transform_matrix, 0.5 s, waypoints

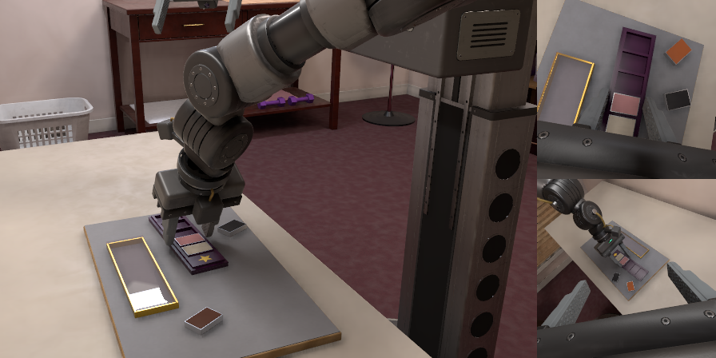R 442 -57 306, 42 65 -63, 81 -58 -5, 110. L 522 134 38, 3 -49 -87, -100 -6 -1, 49. Camera 741 890 427, -39 -85 -37, -91 41 1
right matrix: 0.398 0.815 0.421 0.442 0.491 -0.577 0.653 -0.057 0.775 -0.053 -0.630 0.306; gripper: 0.110
left matrix: 0.049 -0.998 0.034 0.522 -0.869 -0.059 -0.492 0.134 0.493 -0.005 -0.870 0.038; gripper: 0.049

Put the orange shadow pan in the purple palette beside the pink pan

left matrix: 0.057 -0.998 0.037 0.522 -0.868 -0.068 -0.492 0.134 0.494 -0.004 -0.870 0.053; gripper: 0.048
